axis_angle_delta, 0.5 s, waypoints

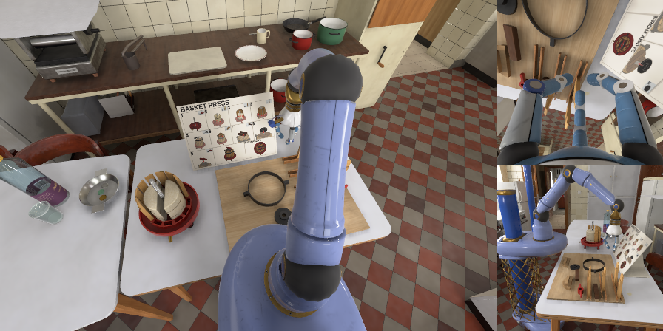R 546 -146 213, -1 1 -100, 98 -18 -1, 26, tips 0 -21 146, 18 11 146, -18 10 147. Base. Head -13 54. Camera 11 135 832, 57 -13 -81, -22 -97 0

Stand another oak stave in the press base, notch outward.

position: 2.8 -10.4 -2.6; rotation: -0.05 -0.08 1.00 9.6; gripper: 2.6; index: 0.0 0.0 0.0; middle: 0.0 0.0 0.0
base: 0.0 0.0 0.0
